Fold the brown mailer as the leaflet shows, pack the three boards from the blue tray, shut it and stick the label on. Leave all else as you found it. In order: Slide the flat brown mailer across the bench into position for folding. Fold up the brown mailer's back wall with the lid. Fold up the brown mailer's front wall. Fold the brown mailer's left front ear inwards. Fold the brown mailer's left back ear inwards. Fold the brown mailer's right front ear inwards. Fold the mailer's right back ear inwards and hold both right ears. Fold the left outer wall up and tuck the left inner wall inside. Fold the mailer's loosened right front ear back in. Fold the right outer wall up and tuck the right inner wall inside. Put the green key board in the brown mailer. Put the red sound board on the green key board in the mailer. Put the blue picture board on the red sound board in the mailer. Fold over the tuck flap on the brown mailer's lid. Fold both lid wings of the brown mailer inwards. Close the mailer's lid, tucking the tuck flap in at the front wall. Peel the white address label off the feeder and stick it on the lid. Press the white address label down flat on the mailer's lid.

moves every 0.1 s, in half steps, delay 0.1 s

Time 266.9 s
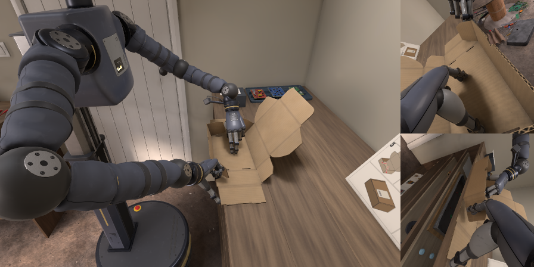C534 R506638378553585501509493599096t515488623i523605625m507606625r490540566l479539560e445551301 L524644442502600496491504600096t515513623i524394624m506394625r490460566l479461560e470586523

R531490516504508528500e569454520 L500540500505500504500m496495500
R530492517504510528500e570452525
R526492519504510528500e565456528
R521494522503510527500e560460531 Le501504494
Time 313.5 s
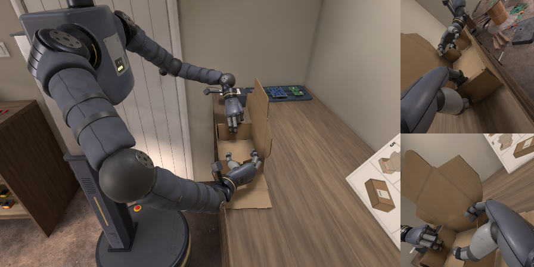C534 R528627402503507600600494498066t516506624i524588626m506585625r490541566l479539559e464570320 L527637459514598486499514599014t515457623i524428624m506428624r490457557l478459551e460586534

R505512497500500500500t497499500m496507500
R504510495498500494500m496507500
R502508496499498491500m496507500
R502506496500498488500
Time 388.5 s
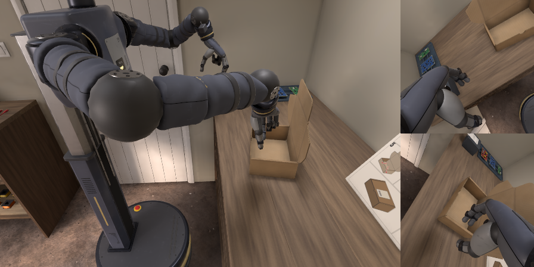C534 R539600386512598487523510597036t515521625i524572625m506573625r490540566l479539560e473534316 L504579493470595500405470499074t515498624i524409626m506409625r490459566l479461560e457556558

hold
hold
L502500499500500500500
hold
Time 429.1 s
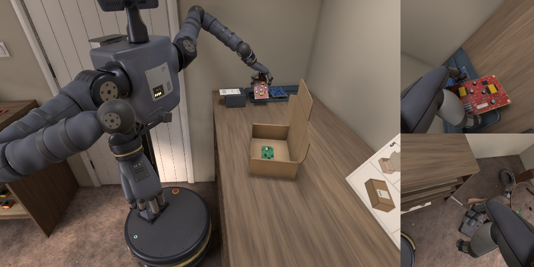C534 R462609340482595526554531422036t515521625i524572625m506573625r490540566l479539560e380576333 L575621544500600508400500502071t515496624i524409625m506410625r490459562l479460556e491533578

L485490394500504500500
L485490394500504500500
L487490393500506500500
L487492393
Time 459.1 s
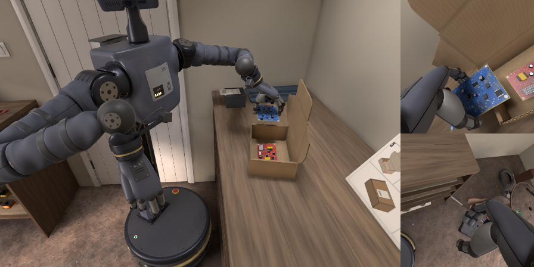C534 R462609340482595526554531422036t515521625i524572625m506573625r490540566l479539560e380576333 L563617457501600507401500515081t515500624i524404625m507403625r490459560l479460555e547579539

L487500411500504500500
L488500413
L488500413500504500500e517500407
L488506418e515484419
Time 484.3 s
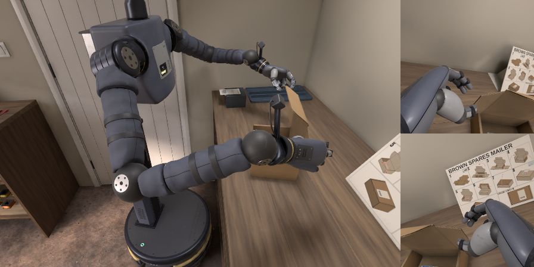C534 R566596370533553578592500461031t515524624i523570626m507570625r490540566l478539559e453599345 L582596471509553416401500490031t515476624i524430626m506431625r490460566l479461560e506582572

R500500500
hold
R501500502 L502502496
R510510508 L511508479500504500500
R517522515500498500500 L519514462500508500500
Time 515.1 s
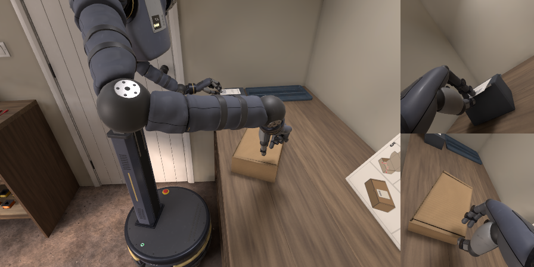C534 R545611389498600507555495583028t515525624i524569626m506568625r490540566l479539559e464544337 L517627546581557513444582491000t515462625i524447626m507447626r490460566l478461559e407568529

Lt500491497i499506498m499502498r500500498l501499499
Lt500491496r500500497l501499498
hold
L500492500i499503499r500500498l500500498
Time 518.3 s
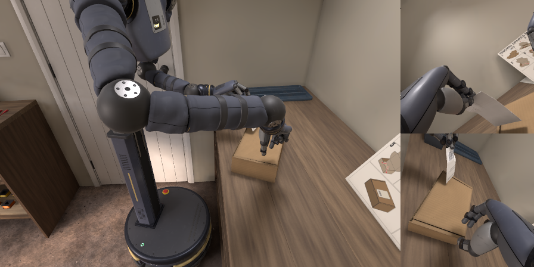C534 R545611389498600507555495583028t515525624i524569626m506568625r490540566l479539559e464544337 L540599444581557488445582516000t514458624i523451625m503449624r490457556l478458551e432584513

L522504401502512499500e588522475
L522502401501512502500e592518470
L522502401501510502500e596510465
L517502423502508499500e576504471
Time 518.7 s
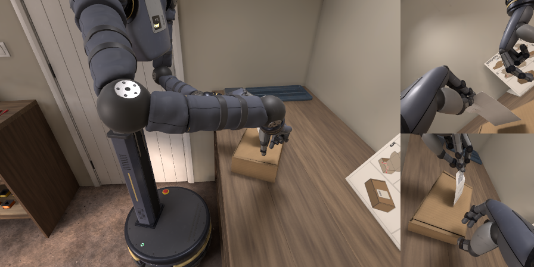C534 R545611389498600507555495583028t515525624i524569626m506568625r490540566l479539559e464544337 L545599422581557482447582521000t514458624i523451625m503449624r490457556l478458551e453588506

L508500464e536500486
Lt505484494i498508497e506500498
Lt504487495i498507497m502508495
hold
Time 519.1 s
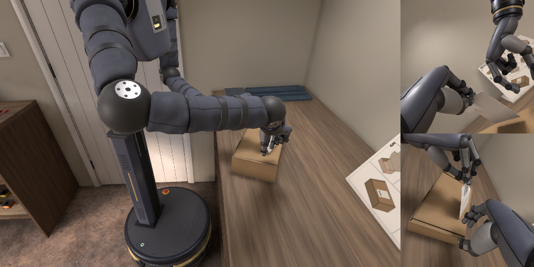C534 R545611389498600507555495583028t515525624i524569626m506568625r490540566l479539559e464544337 L546599417581556481448582523000t514458624i524451625m503449624r490457556l478458551e457588504

hold
L502502499
L502502499t504485495i499505498m500507496
hold
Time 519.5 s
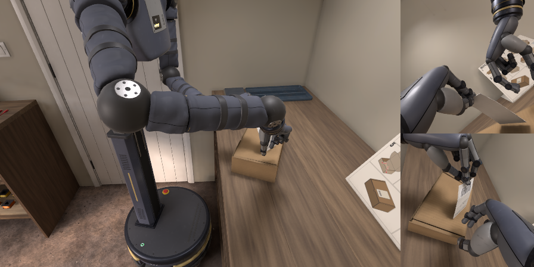C534 R545611389498600507555495583028t515525624i524569626m506568625r490540566l479539559e464544337 L546600417580556481448582523000t514460624i523452625m505450623r490457556l478458551e457588504

hold
Lt503492497i498503499m500499501
L501500502
hold
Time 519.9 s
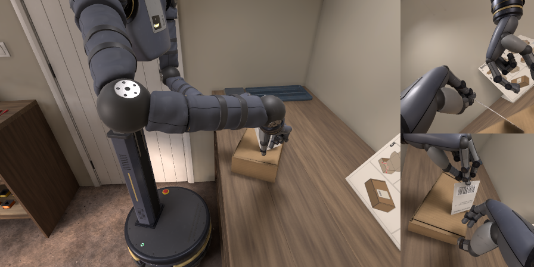C534 R545611389498600507555495583028t515525624i524569626m506568625r490540566l479539559e464544337 L546600417580556481448582523000t515458624i524452625m506450623r490457556l478458551e457588504

L500498500e505500504
L500492500e511502507
L501488502e513502509
L498486501t504491497i499505498m500502499e510500508
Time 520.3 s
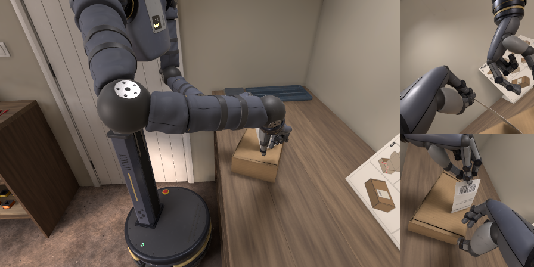C534 R545611389498600507555495583028t515525624i524569626m506568625r490540566l479539559e464544337 L546598417581556481448582522000t514458624i523451625m506450624r490457556l478458551e459588505

L500484500e509500506
L500482500t504490497e510500505
L500486500t504490496e513500506
L500490500t504489496m500502499e513500506
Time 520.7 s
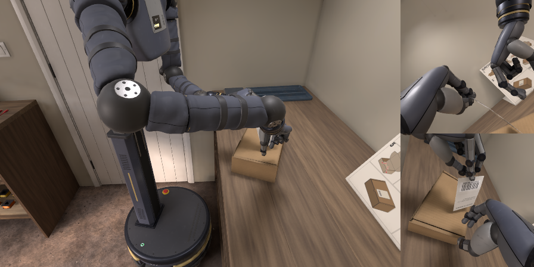C534 R545611389498600507555495583028t515525624i524569626m506568625r490540566l479539559e464544337 L546595417580556481448582523000t514458624i524452625m506450624r490457556l478458551e461588506

Li498505498m500503499e508500505
L500498500t504488496i498506498
hold
Lt505487495m500503498
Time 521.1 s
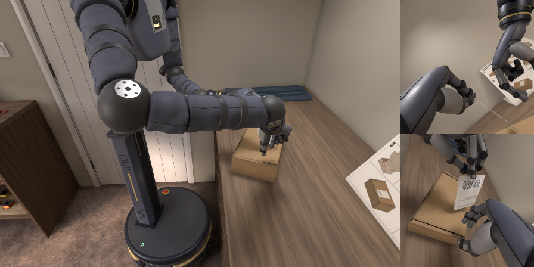C534 R545611389498600507555495583028t515525624i524569626m506568625r490540566l479539559e464544337 L546594418580556481448582523000t515458624i524452625m506450624r490457556l478458551e463588507

Lt504487495i498507497m500504498
hold
L498498501t504487495i497508497
Lt504486495m499505498
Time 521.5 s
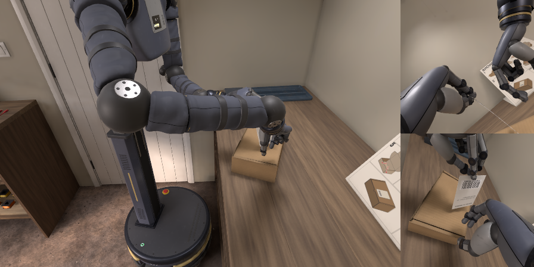C534 R545611389498600507555495583028t515525624i524569626m506568625r490540566l479539559e464544337 L546594417580556481448582523000t515457623i525452625m507450624r490457556l478458551e463588507

Li496509497
hold
Lt504485494i497509496m500505497
Li497510496m500506497
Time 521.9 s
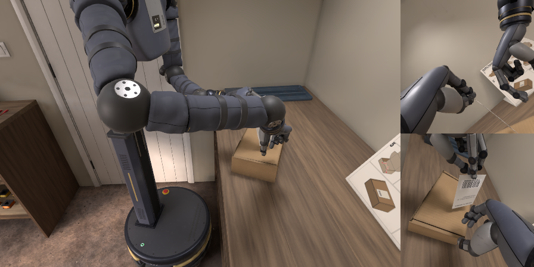C534 R545611389498600507555495583028t515525624i524569626m506568625r490540566l479539559e464544337 L546594417580556481448582523000t515456624i524451625m506450624r490457556l478458551e462588507

R482506495500504500500 L501498502t505484494
R453518485501514497500 L500494504t501488496i497505498m499504499
R431526477500522496500 L498490508t501490496i497503498m499503499r500500501l501500501
R424526477498522494500 L497490514t501492497i498503499r500500502
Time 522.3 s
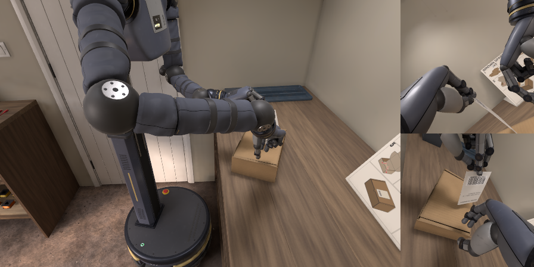C534 R537614386500600507563495578028t515525624i524569626m506568625r490540566l479539559e455543333 L546593418580556481448582523000t514457624i524452625m506450625r490457556l478458551e462588508

R425526479501522494500 L500492519t502489496i498504498m500504498l501501502
R428528479501522494500 L504492526t503485494i498506497m500506497
R434534485500520496500 L506490532t502484494
R444544493501516497500 L505488535t503480492i496513495m499508496r500500499l500500499
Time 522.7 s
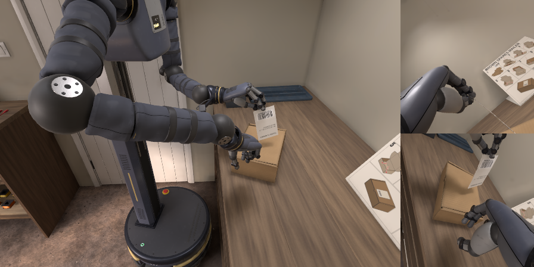C534 R523619382505600506573492568028t515525624i524569626m506568625r490540566l479539559e443538329 L547591423580556481448582523000t515456624i524450625m507450624r490457558l479459553e461588511

R460556504501512497500e483510503 L505488537l500499498
R478564514 L504488540t503481491m499509495r500499498
R491564523 L505490542
R497560525498500501500 L507492545
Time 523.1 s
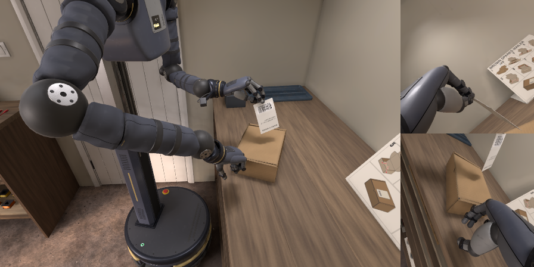C534 R515632384507600506578490562028t515525624i524569626m506568625r490540566l479539559e438540330 L547589431580556481448582523000t514456624i521450625m507450625r490457557l478458551e460588517

R502544525 L507496548e502496544
R506524525 L505498549t503479491
R506508525 L505498549t504479491m498508496
R502502525500502500500 L506500551
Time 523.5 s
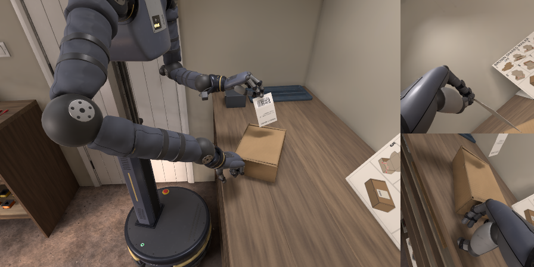C534 R516640390507600506578491562028t515525624i524569626m506568625r490540566l479539559e440550335 L549588443580556481448582523000t514457624i521451625m507450624r490457556l478458551e459587529

R497500525500504500500 L506500551
R493500530500504500500 L505500549t504479491
R494498535500506500500 L507500548
R496498538500506500500 L507500548t503479491
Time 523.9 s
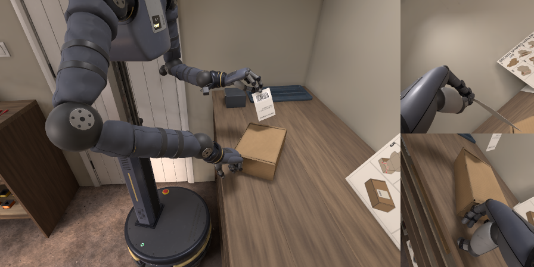C534 R515640396507600506580491559028t515525624i524569626m506568625r490540566l479539559e436556339 L550588453580556481448582523000t513457624i521451625m507450624r490457556l478458551e458585539

R495500541500506500500m501501500 L505500546
R496500543500506500500 L504500545
R497500544499506498500 L505500542
R499498543499508498500 L506500539
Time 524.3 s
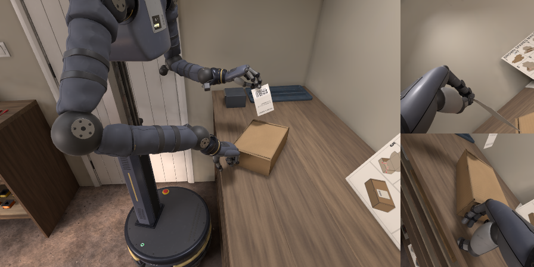C534 R514640405507600505583491556028t515525624i524569626m507569625r490540566l479539559e432563346 L552588463580556481448582523000t513457624i521451625m507450624r490457556l478458551e458582547

R497498544500508500500 L505500535
R499500543500506500500 L503500531
R502500544500506500500 L502500525
R503500546500506500500m499501500 L501500521t502480491
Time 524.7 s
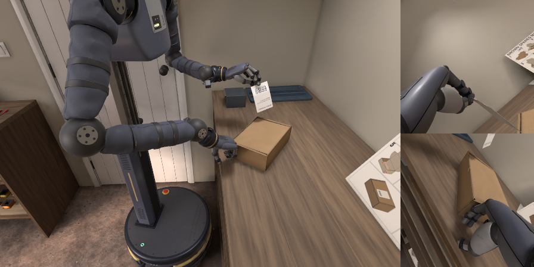C534 R514640415508600505586491551028t515525624i524569626m507569625r490540566l479539559e429570354 L552588470580556481448582523000t513457624i521451625m507450624r490457556l478458551e457579553

R503500546500506500500 L502500515
R504500545500506500500 L502500511
R506500543500506500500 L502500506
R507500541500506500500
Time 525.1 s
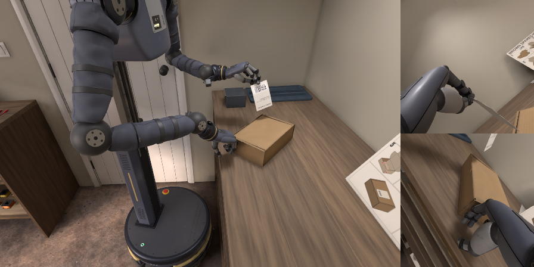C534 R515640423508600505588491547028t515525624i524569626m506569625r490540566l479539559e428575361 L553588472580556481448582523000t513457624i521451625m507450624r490457556l478458551e457578555

R506500536500506500500
R506498532500506500500
R504498526m501500500 Lt501480492
R504500521499502498500
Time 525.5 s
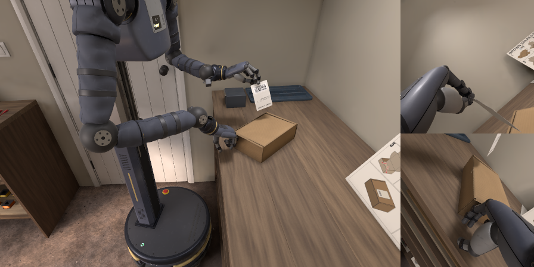C534 R516640431508600505590491543028t515525624i524569626m506569625r490540566l479539559e428580370 L553588473580556481448582523000t513457624i521451625m507450624r490457556l478458551e457578555

R504500514499502498500 Lt504479491
R502500506
hold
hold
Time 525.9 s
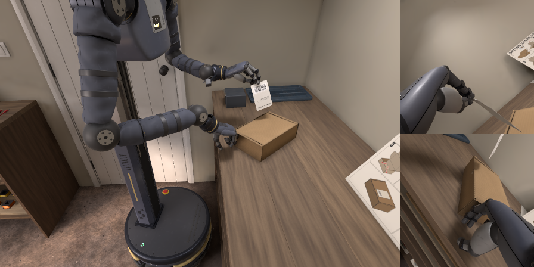C534 R517640433509600504590491542028t515525624i524569626m507569625r490540566l479539559e428582373 L553588473580556481448582523000t513457624i521451625m507450624r490457556l478458551e457578555

R488486484
R480470465
R502452454499498503500 Lt503479491
R532438449500496504500 L500500496
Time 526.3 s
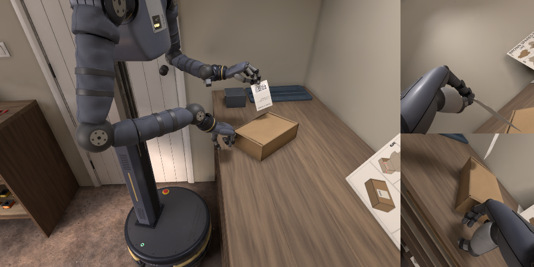C534 R515636428508600504590491543028t515525624i524569626m507569625r490540566l479539559e425580370 L553588473580556481448582522000t513457624i521451625m507450624r490457556l478458551e457578555

R551430446502496503500 L504504481498494504500
R559432447502496503500 L507510462494488506500
R564440448502496503500 L505510452494486506500
R569452452503496505500 L504508450496486505500
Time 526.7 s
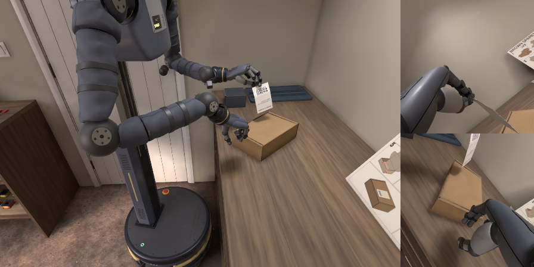C534 R528620416506600505589493546028t515525624i524569626m507569625r490540566l479539559e438572355 L554589466580558485444581516000t513457624i521451625m507450625r490457556l478458551e457583545

R577464456502496503500 L504508450496484505500t502480491
R583472462500496504500 L505510452494484506500
R585474463500496504500 L506510454494486506500t504479491e515514438
R580476466502496503500 L506510454494486506500e530510446
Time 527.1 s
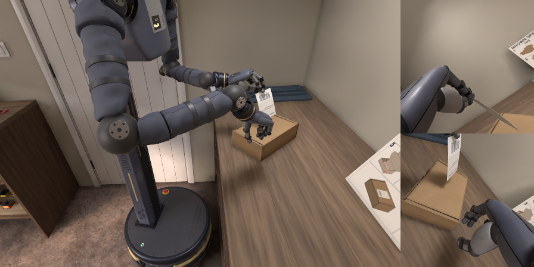C534 R543613408502600506588495548028t515525624i524569626m507569625r490540566l479539559e450568352 L554591457579561491440579507000t513457624i521451625m507450625r490457556l478458551e456586532

R548484479 L506510454494486506500t503480491e522508441
R515494493 L505510452494486506500
L502508454496486505500t502480491
L500510460496488505500
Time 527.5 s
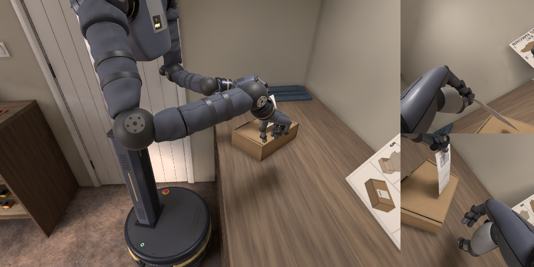C534 R551611404501600507587496549028t515525624i524569626m507569625r490540566l479539559e459565352 L556594445577564498436577497000t513457624i521451625m507450624r490457556l478458551e461588515

L501516476498492504500
L504520491t504479491
L502514499
Lt502480491
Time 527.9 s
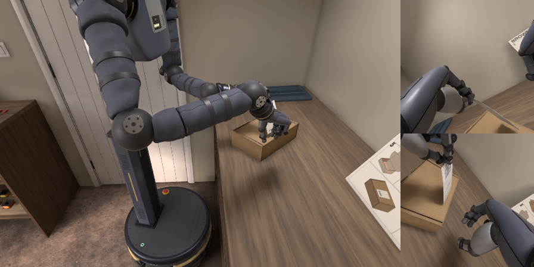C534 R551611404501600507587495549028t515525624i524569626m507569625r490540566l479539559e459566352 L556597442576565500435576493000t513457624i521451625m507450624r490457556l478458551e461588510

hold
hold
Lt504479491
hold
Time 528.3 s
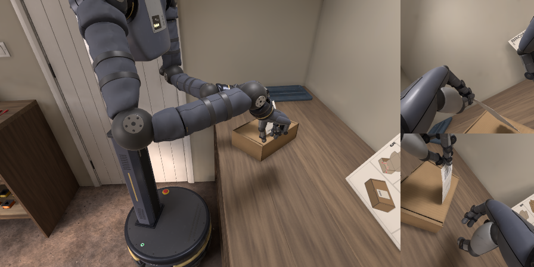C534 R551611404501600507587495549028t515525624i524569626m507569625r490540566l479539559e459566352 L556597442576565500435576494000t513457624i521451625m507450624r490457556l478458551e461588510

Lt502480491
R500502500
R500502500
L500500500t504479491
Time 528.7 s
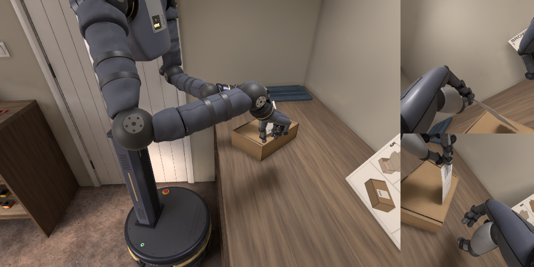C534 R551611404501600507587495549028t515525624i524569626m507569625r490540566l479539559e459566352 L556597442576565500435576493000t513457624i521451625m507450624r490457556l478458551e461588510

hold
Lt502480491
L500506500500496500500
L499516498500492500500e511500491
L496520500496490498500t504479491e517500497
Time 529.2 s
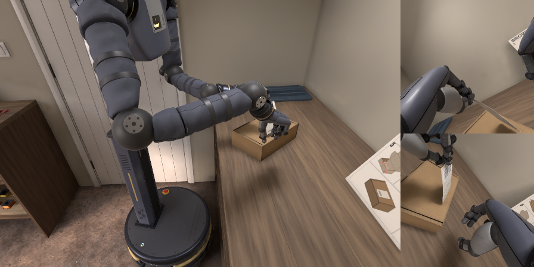C534 R551611404501600507587495549028t515525624i524569626m507569625r490540566l479539559e459566352 L556598442576565501435576492000t513457624i521451625m507450624r490457556l478458551e462588509

L492520505493492493500e513500509
L487518513490496492500t502480491e505500518
L486514519489500490500
L486514519488500489500t504479491
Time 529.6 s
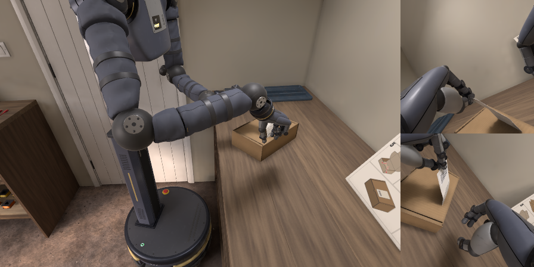C534 R551611404501600507587495549028t515525624i524569626m507569625r490540566l479539559e459566352 L554602444579562501439578485000t513457624i521451625m507450624r490457556l478458551e464588512

L486516519487500487500
L486518516487500487500
L485518514488500489500t502480491
L487518513486500490500
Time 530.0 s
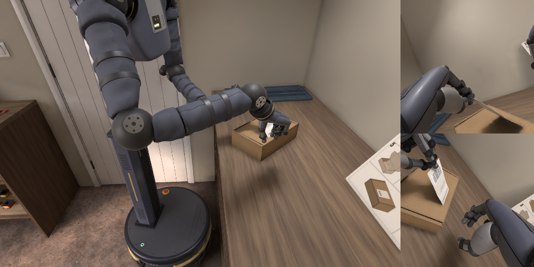C534 R551611404501600507587495549028t515525624i524569626m507569625r490540566l479539559e459566352 L552605447584554496446581478000t513457624i521451625m507450624r490457556l478458551e463588516

L488518515485500488500
L491520515487500487500t504479491
L490522514488500489500
L490522511489500490500
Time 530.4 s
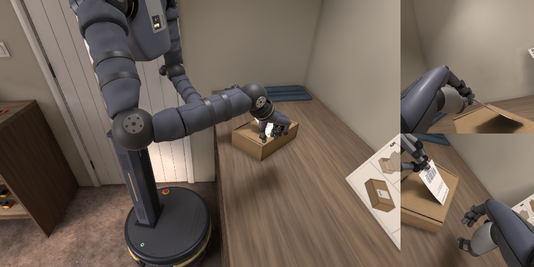C534 R551611404501600507587495549028t515525624i524569626m507569625r490540566l479539559e459566352 L549609450589545490455583469000t513457624i521451625m507450624r490457556l478458551e463588518

L492522510489500490500t502480491
L492522510492500491500
L491524508493500493500t504479491
L493524507491500494500
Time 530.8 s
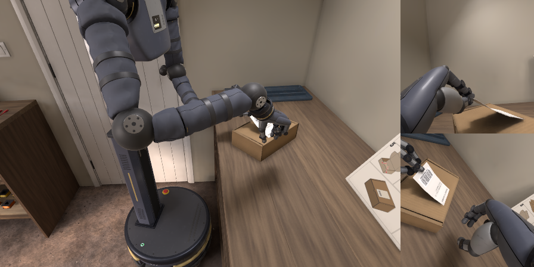C534 R551611404501600507587495549028t515525624i524569626m507569625r490540566l479539559e459566352 L547613452592538487460584463000t513457624i521451625m507450624r490457556l478458551e463588518

L495524508490498492500
L497518507494498494500t502480491
L498508501
Lt504479491
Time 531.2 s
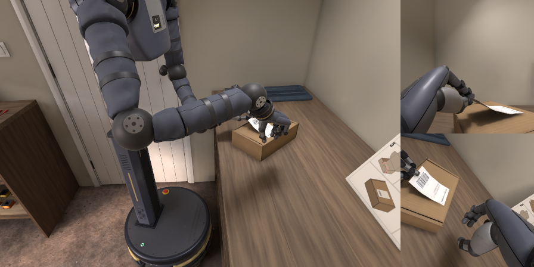C534 R551611404501600507587495549028t515525624i524569626m507569625r490540566l479539559e459566352 L546618453594532486465584458000t513457624i521451625m507450624r490457556l478458551e464588515

L498500501500500500500
hold
Lt502480491
R506502517 L503500501500502500500
